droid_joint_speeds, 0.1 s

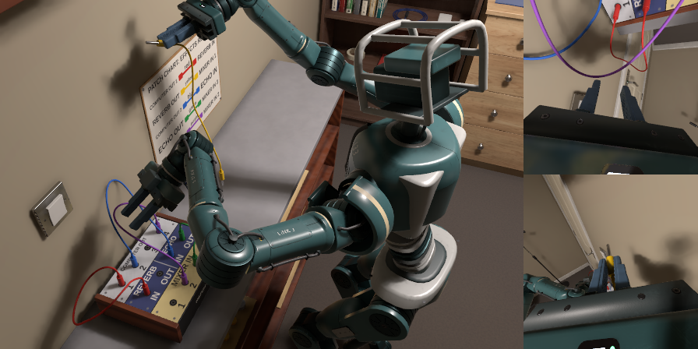R joints 109 -20 -25 37 76 -64 161, 519 235 584, 25 94 -23, 97 -25 0, 13. L joints 143 67 -133 116 57 -107 -76, 436 484 293, 28 78 -57, -94 34 0, 36. Torso joints 375. Base. Camera -207 864 1078, 44 -58 -69, -80 -60 -1

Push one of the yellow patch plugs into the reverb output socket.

[0.02, 0.01, 0.00, 0.03, -0.01, -0.02, 0.04, 1.00, 0.00, -0.01, 0.00, 0.00, 0.00, 0.00, 0.00, 0.67, 0.000, 0.000, 0.000, 0.00]
